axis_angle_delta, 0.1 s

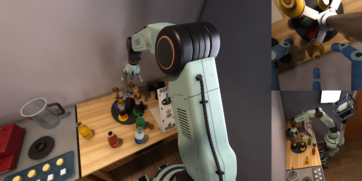R 552 -2 215, 3 10 -99, 80 60 8, 86, tips 0 -63 148, 38 22 147, -40 23 147. Base. Camera 46 179 712, 63 -26 -73, -39 -92 0

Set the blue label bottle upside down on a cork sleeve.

position: 0.0 0.3 4.5; rotation: -0.04 -1.00 0.00 4.3; gripper: 9.2; thumb: 0.0 -0.2 -0.1; index: 0.4 0.3 -0.1; middle: -0.2 0.1 -0.1
base: 0.0 0.0 0.0
